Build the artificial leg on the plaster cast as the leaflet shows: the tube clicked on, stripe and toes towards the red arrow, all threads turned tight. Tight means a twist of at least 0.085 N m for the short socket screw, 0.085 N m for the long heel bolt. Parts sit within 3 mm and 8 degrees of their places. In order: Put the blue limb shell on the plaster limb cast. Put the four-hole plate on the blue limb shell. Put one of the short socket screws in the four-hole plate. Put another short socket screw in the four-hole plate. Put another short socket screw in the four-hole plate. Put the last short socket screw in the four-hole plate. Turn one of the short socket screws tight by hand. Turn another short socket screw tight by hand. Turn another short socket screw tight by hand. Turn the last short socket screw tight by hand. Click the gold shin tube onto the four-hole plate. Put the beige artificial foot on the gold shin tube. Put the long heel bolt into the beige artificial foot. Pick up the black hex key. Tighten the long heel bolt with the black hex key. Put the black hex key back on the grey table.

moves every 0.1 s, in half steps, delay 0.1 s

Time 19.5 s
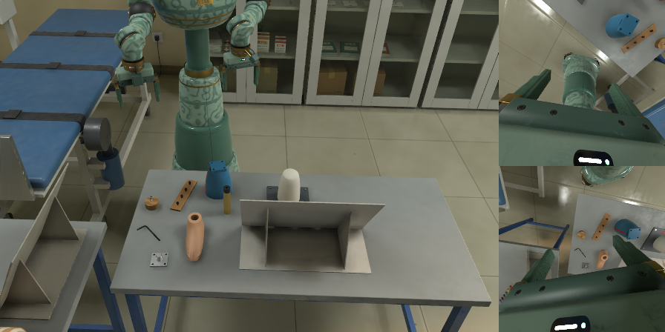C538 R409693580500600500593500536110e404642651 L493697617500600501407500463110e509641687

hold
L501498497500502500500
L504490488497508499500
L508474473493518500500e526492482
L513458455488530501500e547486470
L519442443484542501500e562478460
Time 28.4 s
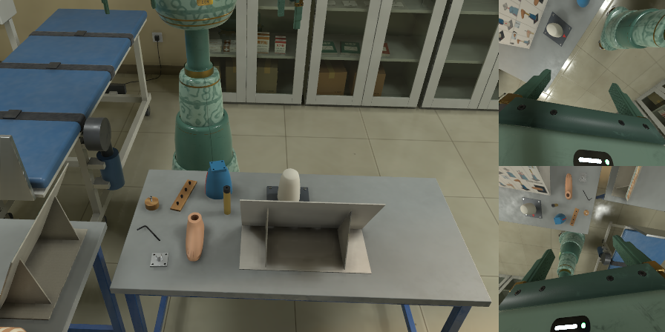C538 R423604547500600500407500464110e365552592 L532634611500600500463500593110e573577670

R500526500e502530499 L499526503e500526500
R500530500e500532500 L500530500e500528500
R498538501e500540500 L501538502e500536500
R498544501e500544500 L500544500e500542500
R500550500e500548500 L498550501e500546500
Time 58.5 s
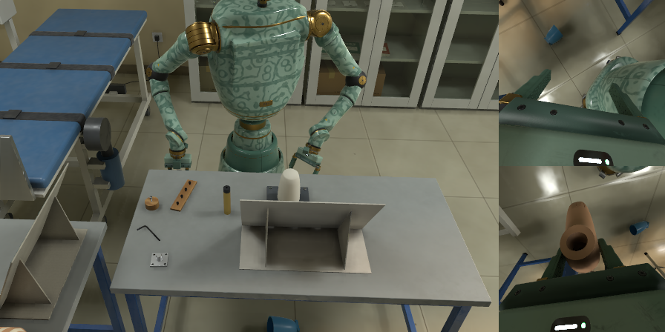C538 R430820626500598479600500499059e408717685 L562819632465587465430500571110e622727692

B525570495
B524568495
B524566496
B523562496
B522558496
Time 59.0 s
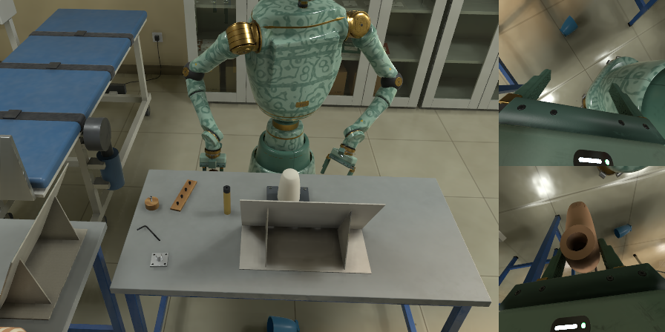C538 R467820627499598479600500498059e445717687 L599819631464587465431500572110e660727689

B519553496
B517548496
B515543497
B513536498
B511529498
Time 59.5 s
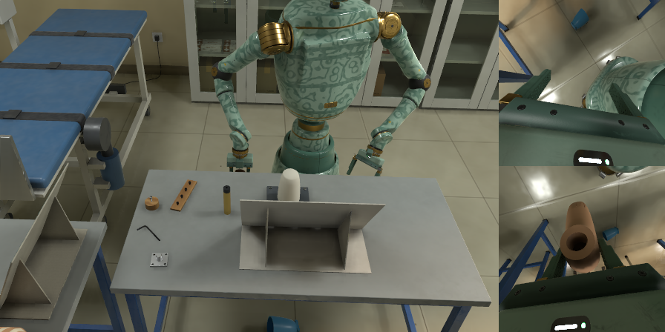C538 R495820628499598479600500496059e474717687 L627819629464587466432500573110e688727687

B508521498
B505514499
hold
hold
hold
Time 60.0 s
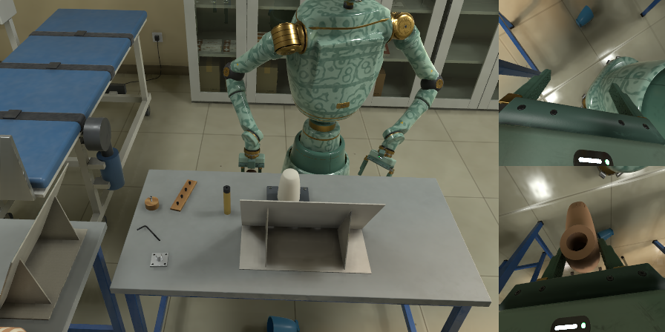C538 R505820628499598479600500496059e485717688 L637819629463587466432500573110e699727686

hold
hold
hold
hold
R500500500 L500502500
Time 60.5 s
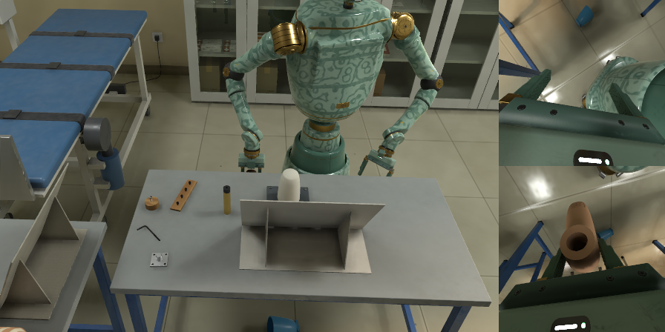C538 R505820628499598479600500496059e485717687 L637819629464587466432500573110e699727686

R501506502e501506502 L500508500e499508503
R501514502e504514502 L498516501e501518504
R498522501e504522502 L499524503e501530504
R498530501e504528499 L501532502e501536504
R499540503e506536498 L501540502e501544504
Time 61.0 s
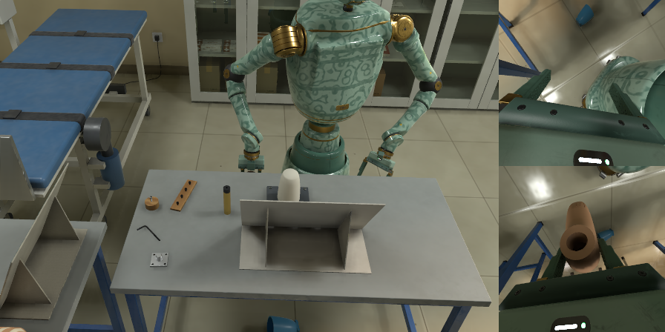C538 R505823628499598479600500496059e485720688 L637822629464587466432500573110e699731687

R501548502e509542496 L500548500500500500500e498550501
R500554500e510546493 L498556501e496552501
R500546500501500502500e507540493 L498550501e497550502
R499542503e505538494 L500544500e499548503
R499540503e505536497 L500542500500500500500e501546502
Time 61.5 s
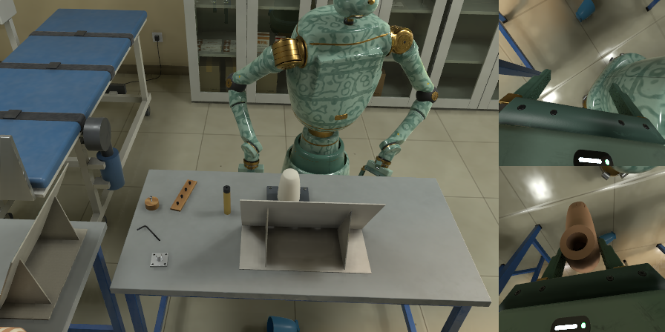C538 R505835628499598479600501496059e487731686 L637835629464587466432500573110e698743687

R500542500e507536496 L500544500e501546502
R500540500e504534495 L501540502e503544501
R501540502502500499500e505534494 L499542503e501544502
R501540502e505534494 L500542500e501544502
R500538500e504534495 L500540500e501544502
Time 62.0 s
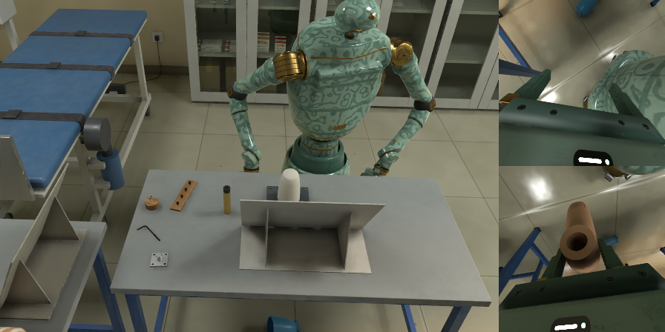C538 R505847628498598480600501496059e489740685 L637846630463587467432500574110e699755688

R498538501e504532495 L500538500e504544502
R498540501e505534494 L500542500e501546502
R500540500e505534494 L500542500501500502500e501546502
R500542500e507536493 L499544503e501546502
R501542502e507534493 L501542502e503544501
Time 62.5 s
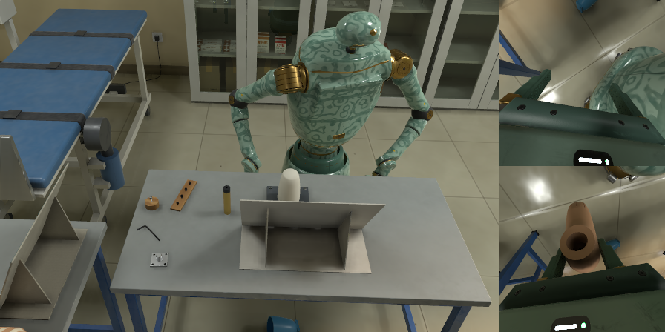C538 R505857628499598480600501496059e490749683 L637857630463587467432499574110e699767688

R501540502e505532494 L500540500e503544501
R500540500e505534494 L500540500e501544502
R500542500e507534493 L500544500e500546500
R498542501e507534493 L500544500e500546500
R500542500e506534491 L500542500e500546500
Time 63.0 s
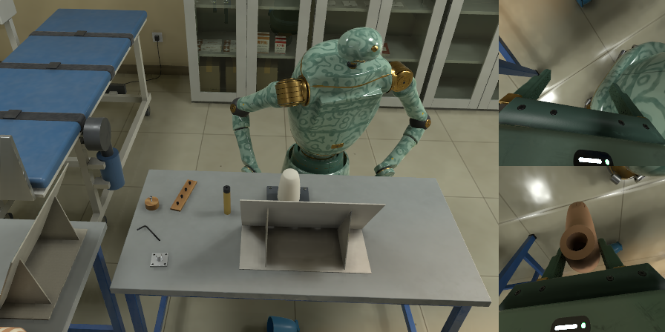C538 R505869628499598480600501496059e492758681 L637868630463587467432499574110e699778688

R500544500e508536490 L500544500e498546501
R500544500e508536490 L500544500e498544501
R500538500e507532493 L500540500e498542501
R500538500e507532493 L502540499e498542501
R500538500e506532491 L502540499499500498500e498542501
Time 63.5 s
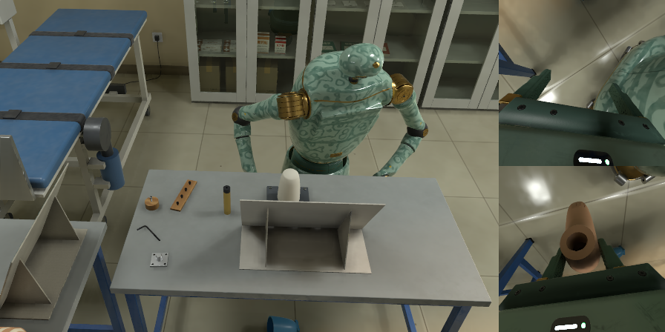C538 R505880628499598480600501496059e494768679 L637880630463587467432499574110e699790688

R500542500e508534490 L499542498e498542501
R500538500e509532492 L499538498e498542504
R502532499497500499500e505528494 L501532497e502540506
R502522499e504520495 L502522499e502530506
R502514499e503514498 L502514499497498499500e499518506
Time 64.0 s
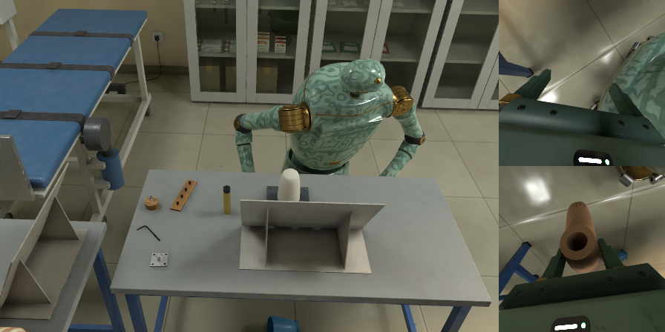C538 R505890628499598480600501496059e496776676 L637890629463587467432499574110e699801689

Re503508498 Le497506502
R500502500 L500502500
hold
hold
hold
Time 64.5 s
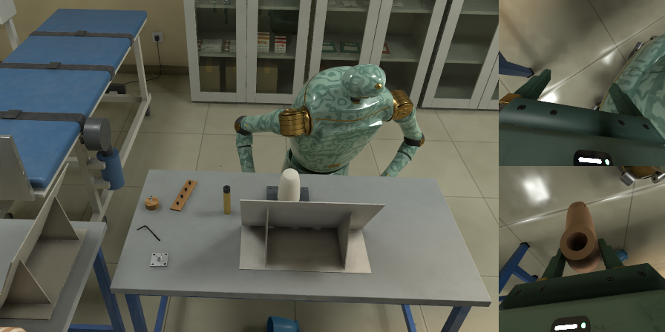C538 R505892628499598479600500496059e497778676 L637891629464587466432501573110e699803689

R504500492 L500500500
R511500480497500499500
R521502464494500499500
R530504448493500500500
R541506429491500501500
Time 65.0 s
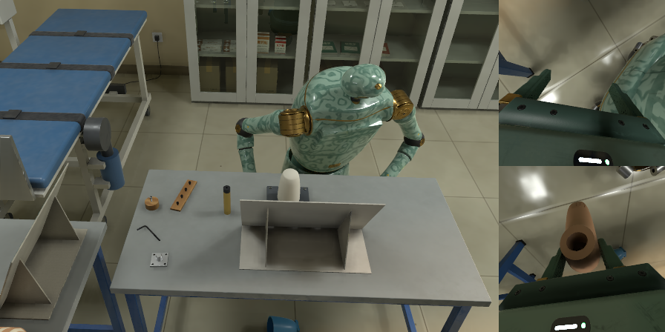C538 R508893622499597476600500496059e498780675 L637891629464587466432501573110e699803689

R550506413488500501500
R556506404486500500500
R558508400486500500500
R558508400487500499500
R555508400487500499500
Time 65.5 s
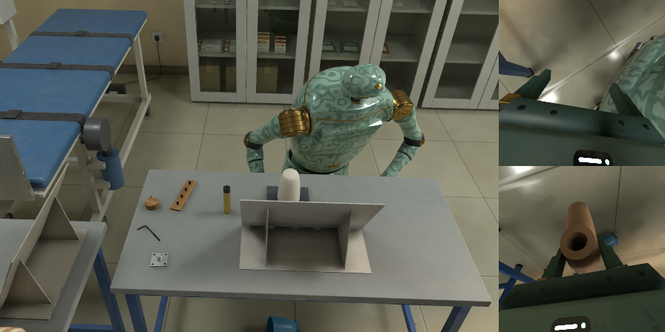C538 R521896599498594466600500496059e508794670 L637891629464587466432500573110e699803689

R551506400486500500500
R543506400486500500500
R537506402486500500500
R532506401486500500500
R526506403486500500500
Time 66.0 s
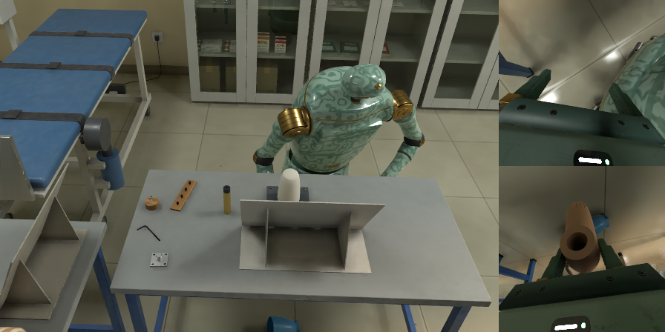C538 R533898572498589454600500496059e519808656 L637891629464587466432500573110e699803689

R523506402486500500500
R519506407487500502500
R516506414488500501500
R512506422488500501500
R509506428490500500500
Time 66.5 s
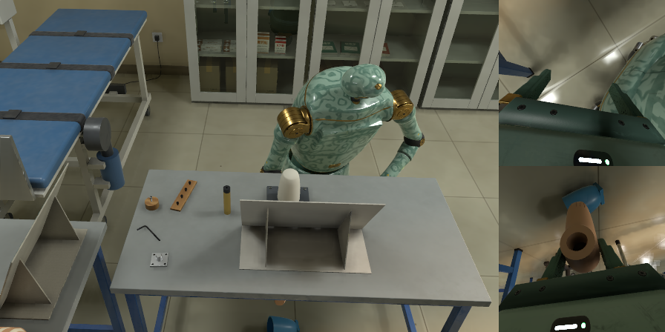C538 R539901548498583444600500496059e527816639 L637892629464587466432500573110e699803689

R509506438493500500500
R506508448494500502500
R505506458496500501500
R504504466497500499500
R501502477497500499500
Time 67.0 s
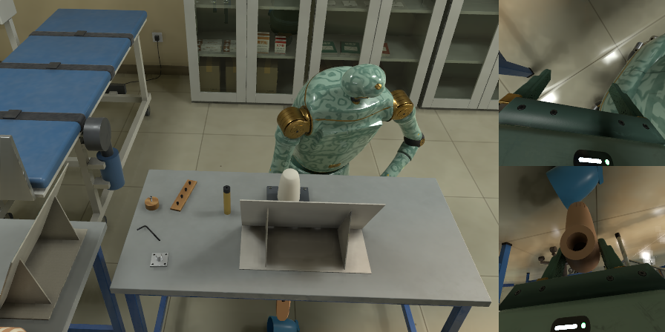C538 R541904533498580440600500496059e531818625 L637892629464587466432500573110e699803689

R501502487
R499500496
hold
hold
hold
R501502494
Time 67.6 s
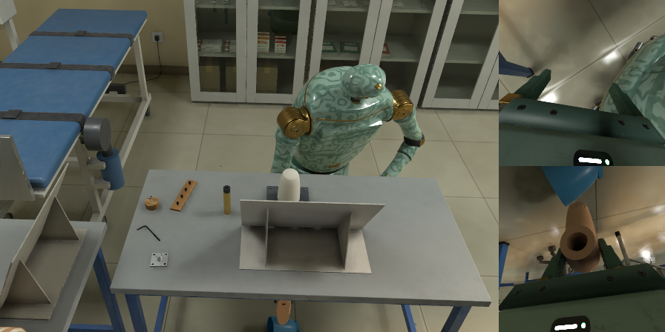C538 R541904531498579439600500497059e532818621 L637892629464587466432500573110e699803689

R502508489497500499500
R500516483496500501500
R498522479496500501500
R500522476
R500520478497502499500
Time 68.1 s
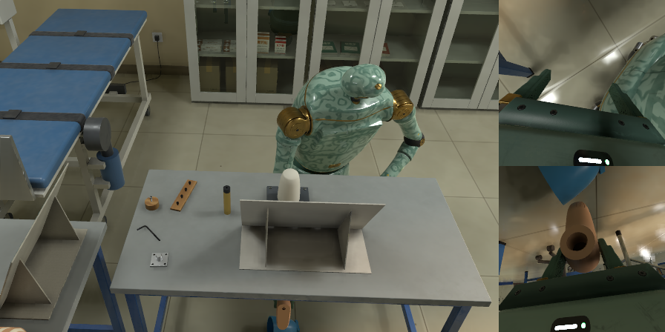C538 R541909526498577437600500497059e535818615 L637892629464587466432500573110e699803689

R500520486
R501520494498500501500
R500518500
R500514507
R496506515502500499500
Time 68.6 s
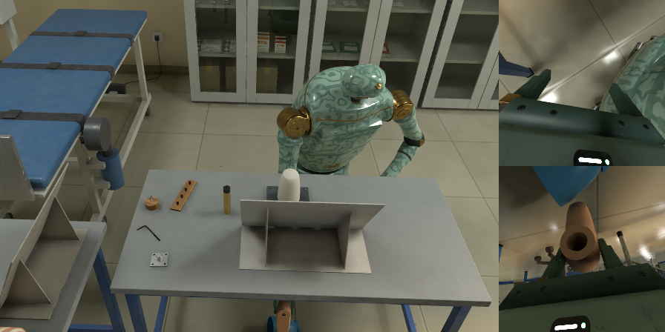C538 R541914524498576436600500496059e540816605 L637892629464587466432500573110e699803689

R494498523503500501500
R494492526503500501500
R495490528503500501500
R493490529503500501500
R496490529503500498500
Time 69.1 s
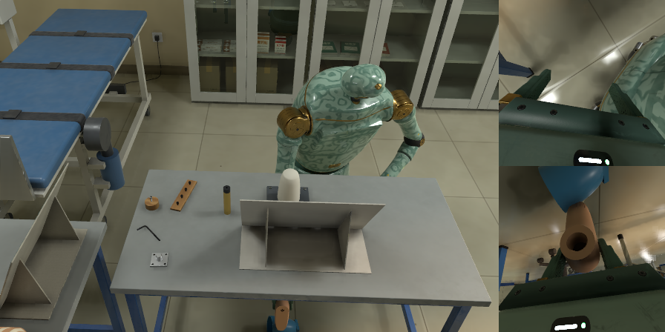C538 R540913530497578438600500496059e537817612 L637892629464587466432500573110e699803689

R495488528503500498500
R495490528503500501500
R495492528503500501500
R496494529503500501500
R494494531503500501500e478498527
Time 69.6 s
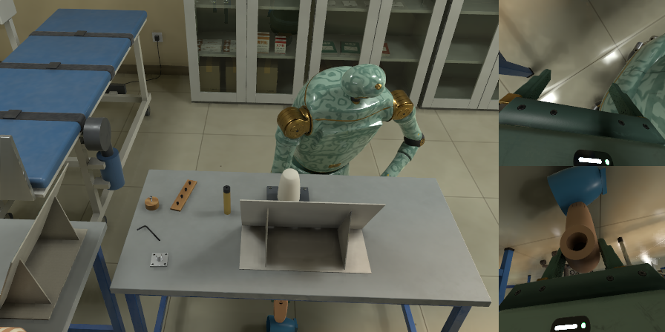C538 R538911538498580440600500496059e533818621 L637892629464587466432500573110e699803689

R494496531504500499500e476498526
R493496529e482498524
R494498531502498499500e488498525
R494498531503500501500
R494500531504500499500
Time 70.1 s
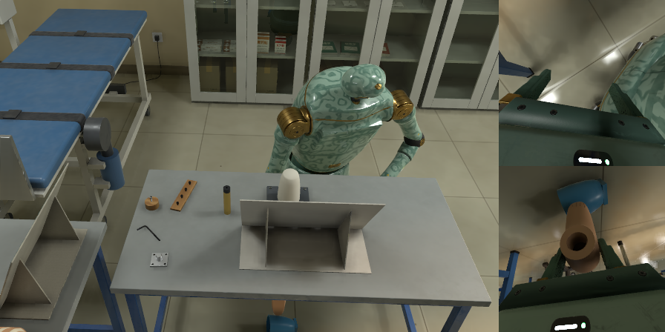C538 R537911546498582443600500497059e528817628 L637892629464587466432500573110e699803689

R496500529
R495498528503500501500
R496486519
R498476511
R498472504
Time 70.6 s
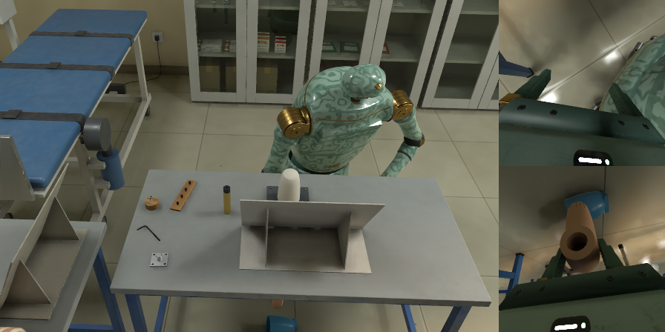C538 R536909552498584445600500496059e526817635 L637892629464587466432500573110e699803689

R499474503
hold
R500494500
R500498500
hold
R501498497
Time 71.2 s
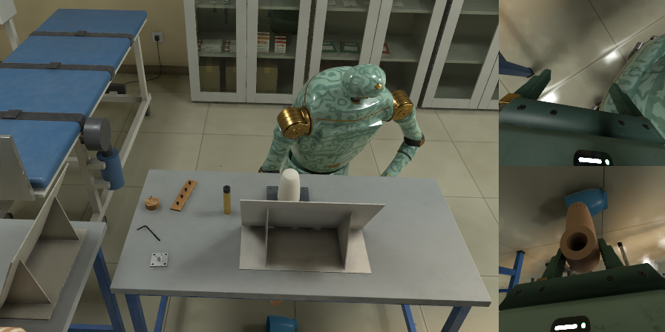C538 R535905552498584445600500496059e525816638 L637892629464587466432500573110e699803689

R504506473497500499500
R508512448494500499500
R511512434493500500500
R511512434491500501500
R511512434491500501500
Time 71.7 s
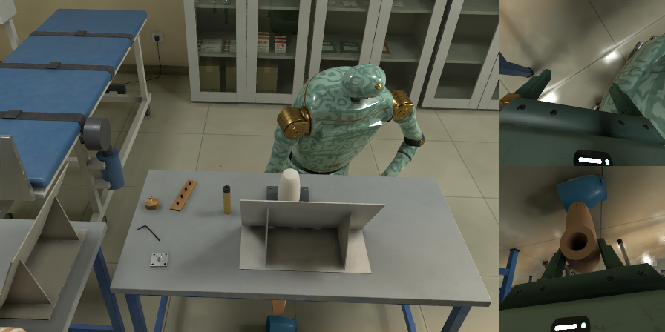C538 R537908542498581442600500496059e528817629 L637892629464587466432500573110e699803689

R511514437493500500500
R508512441493500500500
R508512451493500500500
R505512472
R503514491
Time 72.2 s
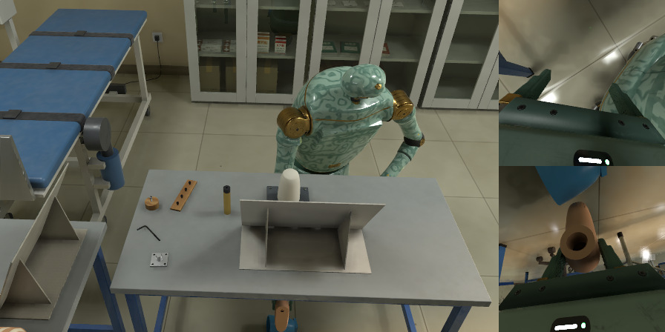C538 R540913527498577436600500497059e536817612 L637892629464587466432500573110e699803689

R500514500
R501512502
R499510503
R501508504
R500502510
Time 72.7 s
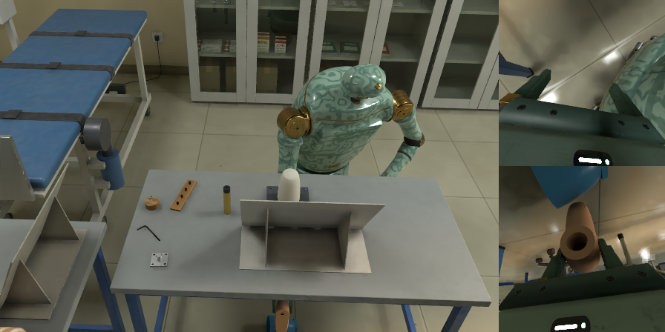C538 R540916526498577436600500497059e540816605 L637892629464587466432500573110e699803689

R498496516
R498494518502500499500
R498494518502500499500
R499492523
R499492527503500501500
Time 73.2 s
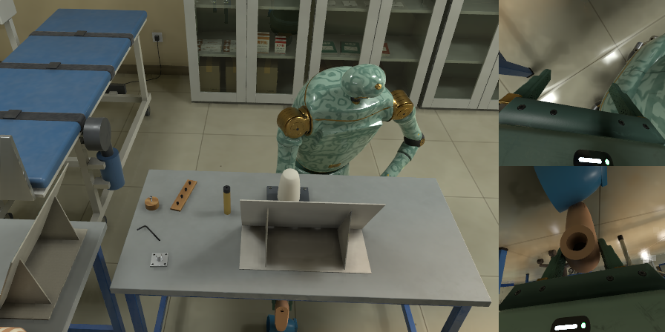C538 R540916530498578437600500496059e538817610 L637892629464587466432500573110e699803689

R499492530
R499490530503500501500
R500492532
R500492532503500501500
R500492532504500499500
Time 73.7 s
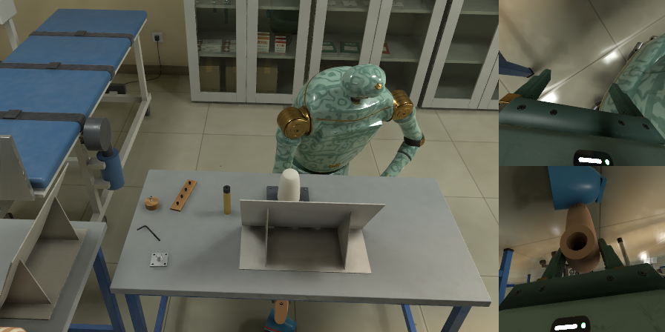C538 R539914538497579439600500496059e535818620 L637892629464587466432500573110e699803689

R498494533
R497496531
R497496531504500499500
R499496530
R500498532503500501500
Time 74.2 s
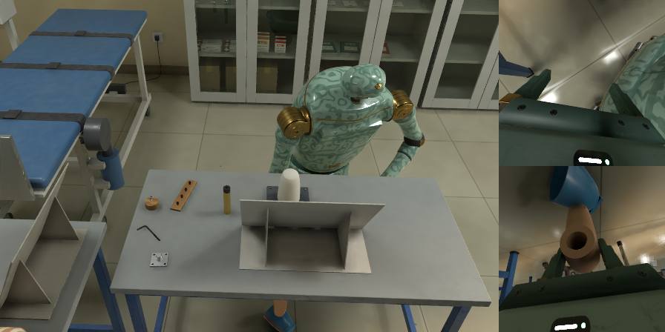C538 R539912546498581442600500496059e532818629 L637892629464587466432500573110e699803689

R498502533503500501500
R498504533504500499500
R498504533506500501500
R499504530506500501500e490496517
R497506531
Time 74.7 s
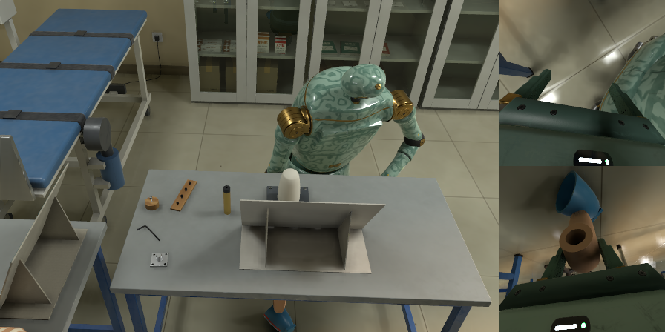C538 R539913555498583444600500496059e531817636 L637892629464587466432500573110e699803689

R497506528504500499500
R499504520
R500500507
hold
hold
hold
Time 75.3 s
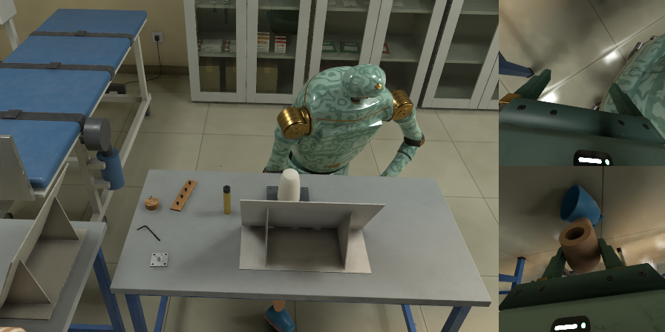C538 R538914559498584445600500496059e529817639 L637892629464587466432500573110e699803689

hold
R502486499
R507476493500498500500
R520484472500496500500
R532502454500492500500
R539512444500492500500
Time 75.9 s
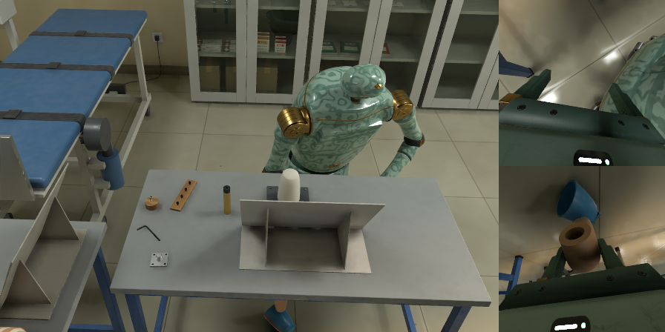C538 R541911556499584446600500498059e529817638 L637892629464587466432500573110e699803689

R541512446500492500500
R543512446503492501500
R541512446503492501500
R537512448500492500500
R533512456500492500500
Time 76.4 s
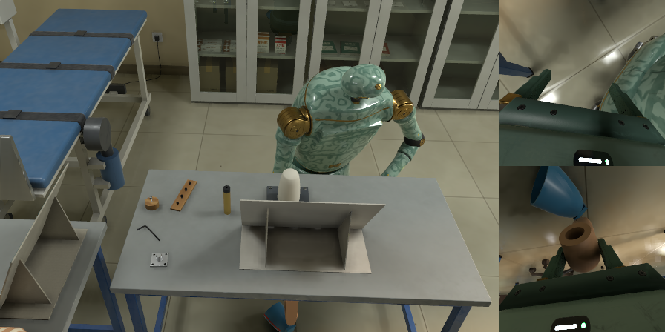C538 R552916541503585447600500506059e535819621 L637892629464587466432500573110e699803689

R521514474
R509516492
R498518501
R498518501
R497518499
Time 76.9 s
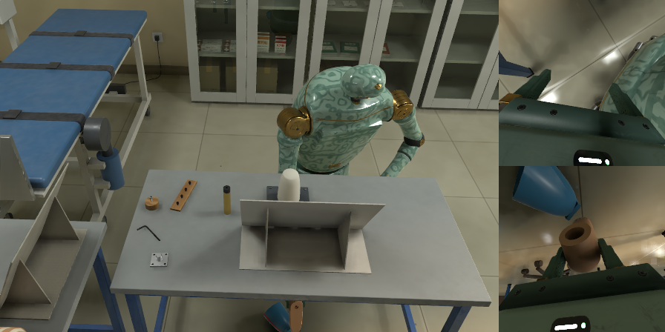C538 R555921537504585447600500509059e541817610 L637892629464587466432500573110e699803689

R501516502
R504510502
hold
hold
hold
